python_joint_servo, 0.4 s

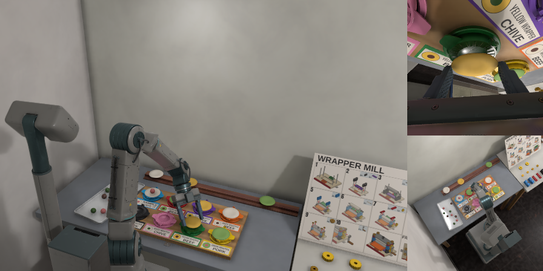R joints -23 16 -33 127 -26 61 136, 355 -145 64, -37 -46 -81, 77 -63 1, 71. Torso joints 481. Base. Camera -743 -559 1071, 84 29 -46, 34 -94 3
arm.servo_j([-0.397, 0.282, -0.571, 2.211, -0.460, 1.059, 2.382])
arm.gripper.move(0.071)
torso.move(0.481)
base.move(0.000, 0.000, 0.000)

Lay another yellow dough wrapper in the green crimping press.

arm.servo_j([-0.352, 0.309, -0.524, 2.222, -0.455, 1.032, 2.399])
arm.gripper.move(0.070)
